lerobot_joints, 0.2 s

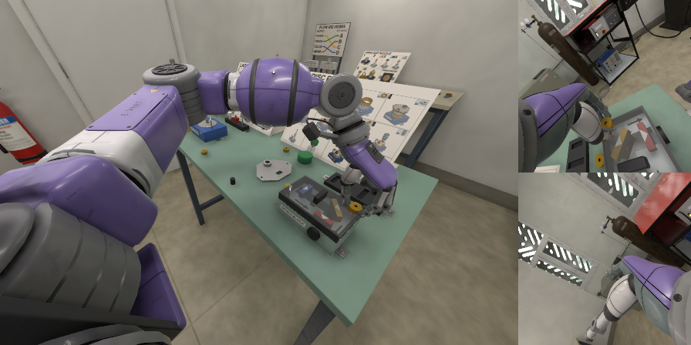R joints 51 118 30 134 -120 74 -6, 454 -298 496, 96 27 5, 28 -95 -11, 96, tips 15 -12 123, 21 106 124, 4 106 125, -13 107 122. L joints 136 55 -100 105 119 -59 -39, 489 125 93, 1 1 -100, -13 99 1, 18, tips 16 -30 124, 23 -63 126, 7 -63 125, -10 -43 56. Torso joints 331. Base. Head 49 37. Camera 169 65 374, 52 60 -61, 76 -65 0
{"right_j1.pos": 51.2, "right_j2.pos": 118.0, "right_j3.pos": 30.4, "right_j4.pos": 133.6, "right_j5.pos": -120.1, "right_j6.pos": 74.3, "right_j7.pos": -5.6, "right_grip.pos": 100, "right_thumb_x.pos": 14.9, "right_thumb_y.pos": -12.0, "right_thumb_z.pos": 123.1, "right_index_x.pos": 21.1, "right_index_y.pos": 105.6, "right_index_z.pos": 124.2, "right_middle_x.pos": 3.9, "right_middle_y.pos": 106.3, "right_middle_z.pos": 125.3, "right_ring_x.pos": -12.5, "right_ring_y.pos": 106.7, "right_ring_z.pos": 121.6, "left_j1.pos": 136.5, "left_j2.pos": 54.7, "left_j3.pos": -99.6, "left_j4.pos": 105.4, "left_j5.pos": 119.4, "left_j6.pos": -59.1, "left_j7.pos": -38.8, "left_grip.pos": 19, "left_thumb_x.pos": 16.1, "left_thumb_y.pos": -29.9, "left_thumb_z.pos": 124.1, "left_index_x.pos": 23.3, "left_index_y.pos": -62.9, "left_index_z.pos": 126.0, "left_middle_x.pos": 6.8, "left_middle_y.pos": -63.3, "left_middle_z.pos": 124.6, "left_ring_x.pos": -10.0, "left_ring_y.pos": -43.0, "left_ring_z.pos": 56.1, "t1.pos": 330.6, "forward.pos": 0.0, "left.pos": 0.0, "turn_left.pos": 0.0, "pan.pos": 49.5, "tilt.pos": 37.5}

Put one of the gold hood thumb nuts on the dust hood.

{"right_j1.pos": 50.9, "right_j2.pos": 117.7, "right_j3.pos": 30.1, "right_j4.pos": 134.1, "right_j5.pos": -120.7, "right_j6.pos": 74.4, "right_j7.pos": -5.1, "right_grip.pos": 100, "right_thumb_x.pos": 14.9, "right_thumb_y.pos": -12.0, "right_thumb_z.pos": 123.1, "right_index_x.pos": 21.1, "right_index_y.pos": 105.6, "right_index_z.pos": 124.3, "right_middle_x.pos": 3.9, "right_middle_y.pos": 106.3, "right_middle_z.pos": 125.3, "right_ring_x.pos": -12.6, "right_ring_y.pos": 106.7, "right_ring_z.pos": 121.6, "left_j1.pos": 131.1, "left_j2.pos": 46.6, "left_j3.pos": -94.9, "left_j4.pos": 91.9, "left_j5.pos": 129.6, "left_j6.pos": -76.4, "left_j7.pos": -68.7, "left_grip.pos": 3, "left_thumb_x.pos": 17.0, "left_thumb_y.pos": -45.6, "left_thumb_z.pos": 119.1, "left_index_x.pos": 21.4, "left_index_y.pos": -50.8, "left_index_z.pos": 122.2, "left_middle_x.pos": 6.6, "left_middle_y.pos": -57.7, "left_middle_z.pos": 122.5, "left_ring_x.pos": -9.9, "left_ring_y.pos": -42.2, "left_ring_z.pos": 55.8, "t1.pos": 333.9, "forward.pos": 0.0, "left.pos": 0.2, "turn_left.pos": 0.0, "pan.pos": 49.4, "tilt.pos": 37.5}
